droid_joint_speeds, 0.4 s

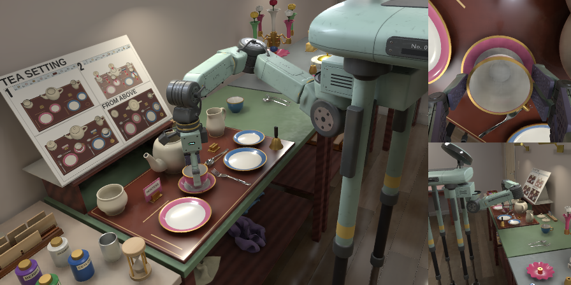R joints 12 105 -82 120 -72 89 53, 488 313 59, -1 0 -100, 83 -56 0, 81. Torso joints 545. Base. Camera -219 843 643, 66 -57 -49, -69 -72 -9

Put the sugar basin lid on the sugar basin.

[0.00, 0.02, 0.02, -0.01, 0.03, 0.02, 0.00, 0.29, 0.000, 0.000, 0.000, 0.000]
